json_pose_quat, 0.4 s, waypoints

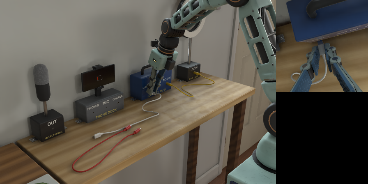R 590 -57 56, 33 2 -94, 0 -100 -2, 15. Base. Camera -254 838 575, 66 -64 -40, -70 -72 -1
{"arm": {"position": [0.590, -0.057, 0.056], "rotation": [0.009, -0.985, 0.002, -0.170], "gripper": 0.015}, "base": [0.000, 0.000, 0.000]}

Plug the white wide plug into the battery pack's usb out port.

{"arm": {"position": [0.604, -0.057, 0.056], "rotation": [0.008, -0.985, 0.002, -0.171], "gripper": 0.008}}
